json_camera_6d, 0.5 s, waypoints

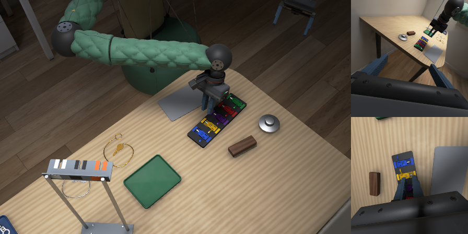R 111 -30 1346, -11 75 66, -73 -51 46, 15. L 435 -340 1462, -39 91 -12, -92 -38 11, 110. Camera 1963, -4 -54 -84
{"right": {"position": [0.111, -0.030, 1.346], "rotation": [-0.678, 0.427, -0.599, -0.727, -0.511, 0.459], "gripper": 0.015}, "left": {"position": [0.435, -0.340, 1.462], "rotation": [-0.057, -0.152, -0.987, -0.919, -0.379, 0.112], "gripper": 0.110}}

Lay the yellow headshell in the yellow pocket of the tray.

{"right": {"position": [0.093, -0.147, 1.375], "rotation": [-0.714, 0.480, -0.509, -0.696, -0.414, 0.587], "gripper": 0.015}, "left": {"position": [0.436, -0.339, 1.462], "rotation": [-0.057, -0.153, -0.987, -0.919, -0.379, 0.112], "gripper": 0.110}}
